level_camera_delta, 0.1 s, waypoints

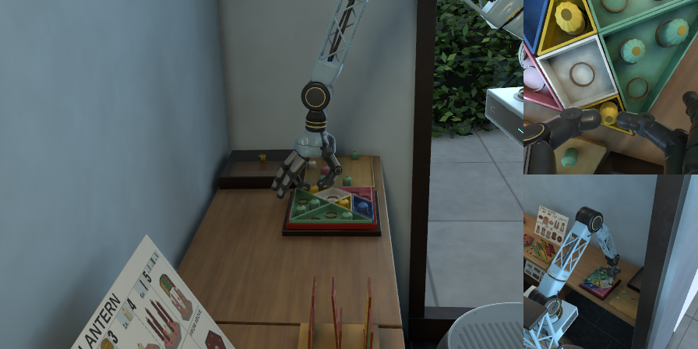R 104 701 1630, -8 100 -2, -96 -8 -25, 18, tips 0 -24 158, 30 106 170, 0 17 160, -30 106 170. Base. Camera 1551, -2 37 93, 100 6 0

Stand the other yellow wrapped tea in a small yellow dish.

R501503500500499500485t500503499i500501500m500497498r500501500 B500500500
